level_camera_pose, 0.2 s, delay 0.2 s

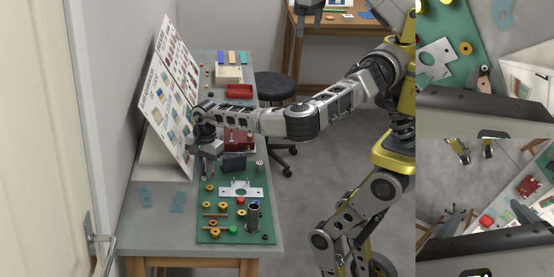R 349 526 1572, 0 100 0, -62 0 -78, 110. L -1 853 1192, 0 100 0, -82 0 57, 25. Camera 889, 1 52 85, 100 -1 0
R587631643500600500438500422110 L500713548500600500418500557025

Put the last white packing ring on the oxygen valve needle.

L500717548
